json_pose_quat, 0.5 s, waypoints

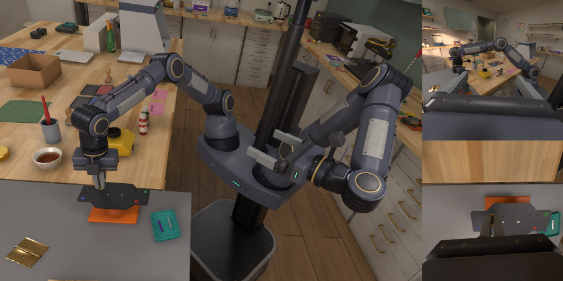R 630 -123 88, 0 0 -100, -79 61 0, 5. L 358 215 341, 7 -100 -7, -100 -6 -3, 110. Camera 848 453 702, -62 -52 -59, -71 69 14
{"right": {"position": [0.630, -0.123, 0.088], "rotation": [0.001, 0.442, -0.897, -0.002], "gripper": 0.005}, "left": {"position": [0.358, 0.215, 0.341], "rotation": [0.459, 0.526, -0.508, 0.505], "gripper": 0.110}}

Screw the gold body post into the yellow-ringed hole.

{"right": {"position": [0.631, -0.122, 0.088], "rotation": [0.000, 0.194, -0.981, 0.002], "gripper": 0.020}}
